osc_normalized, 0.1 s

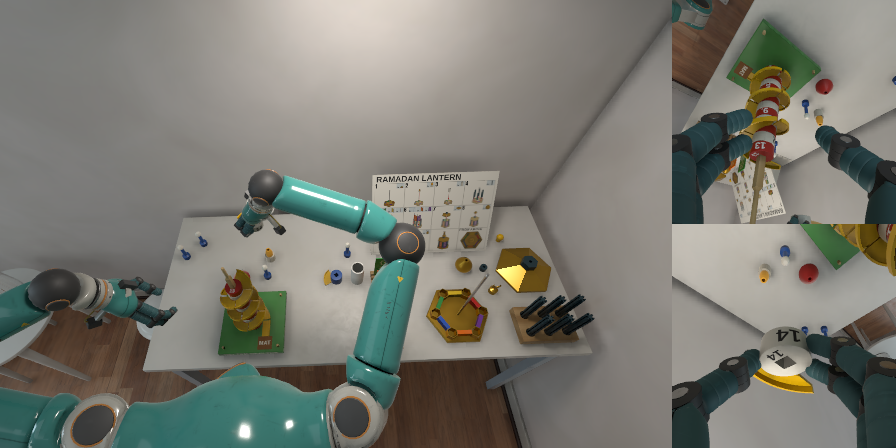R 527 -9 367, 31 30 -90, -71 70 -1, 33, tips 0 -25 145, 12 25 146, -12 25 147. L 325 201 343, 25 -35 -90, 82 57 0, 51, tips 0 34 145, 12 -33 147, -12 -34 147. Base. Camera -16 -199 1112, 57 -2 -82, -6 -100 -1

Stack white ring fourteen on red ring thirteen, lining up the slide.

[-0.148, 0.062, 0.092, 0.001, -0.006, 0.051, 0.71, 0.000, 0.000, 0.000, 0.000, 0.000, 0.000, 0.000, 0.000, 0.000, 0.000, 0.000, 0.000, 0.000, 0.000, 0.000, 0.19, 0.000, 0.000, 0.000, 0.000, 0.000, 0.000, 0.000, 0.000, 0.000, 0.000, 0.000, 0.000]
